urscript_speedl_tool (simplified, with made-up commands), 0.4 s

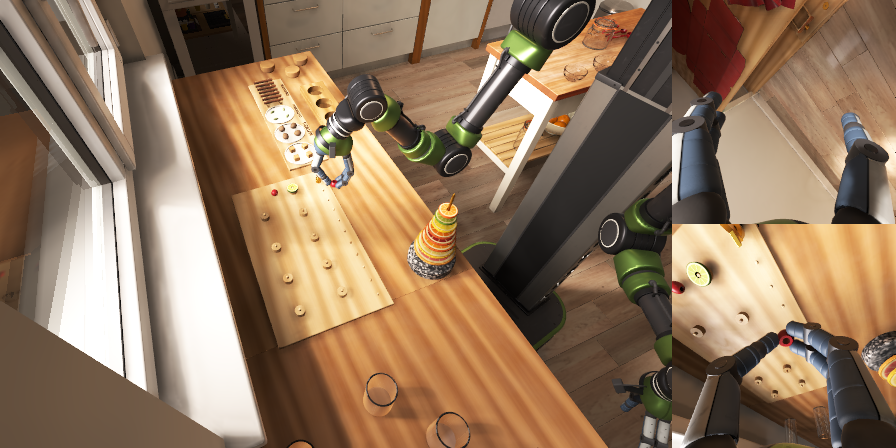R -9 675 664, -1 99 -11, 100 0 -5, 8, tips 0 -14 145, 12 11 147, -12 13 146. L 653 922 134, -8 89 -45, 39 45 81, 126, tips 0 75 145, 12 -74 147, -12 -74 147. Base. Camera 1640, 0 79 61, 100 0 0

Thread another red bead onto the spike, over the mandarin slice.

right: speedl(in_tool([-0.032, 0.015, 0.002, 0.00, 0.00, 0.00]), a=5)
right: rq_move(255)
right: set_thumb([0.000, 0.000, 0.000])
right: set_index([0.000, 0.000, 0.000])
right: set_middle([0.000, 0.000, 0.000])
left: speedl(in_tool([0.000, 0.000, 0.000, 0.00, 0.00, 0.00]), a=5)
left: rq_move(0)
left: set_thumb([0.000, 0.000, 0.000])
left: set_index([0.000, 0.000, 0.000])
left: set_middle([0.000, 0.000, 0.000])
set_base([-0.006, -0.036, 0.000])
